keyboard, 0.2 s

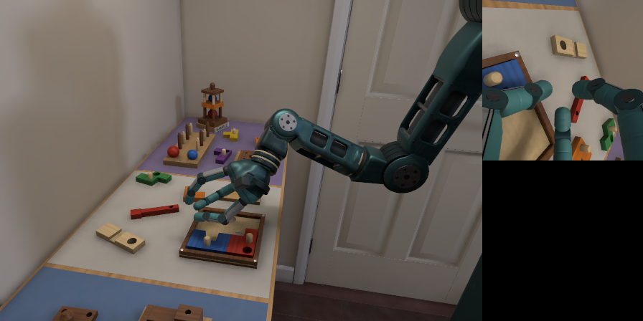R -76 399 566, -85 52 -10, -36 -42 83, 26, tips 0 -22 152, 18 10 152, -19 11 153. Base. Camera 477, 2 45 89, 100 -4 0

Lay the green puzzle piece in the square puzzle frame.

> a21 r1 w39 e6 l1 x1
